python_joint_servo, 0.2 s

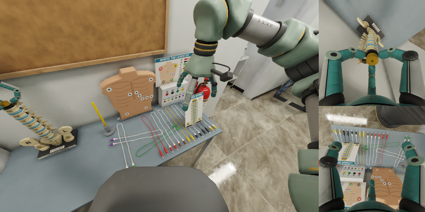R joints 110 32 -78 105 -118 135 117, 432 -133 1180, 0 0 -100, 0 100 0, 142, tips 0 -82 147, 71 41 147, -71 41 147. L joints 118 70 -100 62 -142 139 131, 437 621 1131, 0 -1 -100, -98 -22 0, 34, tips 0 25 132, 22 -12 133, -21 -12 132. Torso joints 391. Base. Camera 108 1 1430, 72 -1 -69, -2 -100 0
right.servo_j([1.913, 0.562, -1.368, 1.832, -2.056, 2.354, 2.049])
right.gripper.move(0.142)
right.move_thumb(0.000, -0.082, 0.147)
right.move_index(0.071, 0.041, 0.147)
right.move_middle(-0.071, 0.041, 0.147)
left.servo_j([2.060, 1.227, -1.751, 1.086, -2.482, 2.424, 2.280])
left.gripper.move(0.034)
left.move_thumb(0.000, 0.025, 0.132)
left.move_index(0.022, -0.012, 0.133)
left.move_middle(-0.021, -0.012, 0.132)
torso.move(0.391)
base.move(0.000, 0.000, 0.000)

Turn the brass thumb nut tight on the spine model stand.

left.servo_j([2.023, 1.231, -1.689, 1.088, -2.531, 2.459, 2.621])
left.gripper.move(0.033)
left.move_index(0.021, -0.012, 0.132)
left.move_middle(-0.022, -0.012, 0.132)
